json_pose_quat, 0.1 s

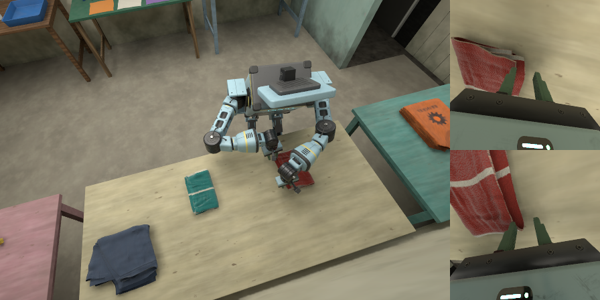R 403 -63 840, 3 19 -98, 18 -97 -18, 36. L 592 -24 842, -3 19 -98, 17 -97 -20, 35. Base. Camera 1000 -369 2000, -50 1 -86, 9 99 -4
{"right": {"position": [0.403, -0.063, 0.840], "rotation": [0.094, -0.991, -0.089, -0.026], "gripper": 0.036}, "left": {"position": [0.592, -0.024, 0.842], "rotation": [0.098, -0.992, -0.085, 0.006], "gripper": 0.035}, "base": [0.000, 0.000, 0.000]}

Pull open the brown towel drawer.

{"right": {"position": [0.402, -0.067, 0.849], "rotation": [0.067, -0.993, -0.090, -0.028]}, "left": {"position": [0.590, -0.026, 0.851], "rotation": [0.071, -0.994, -0.085, 0.003]}}
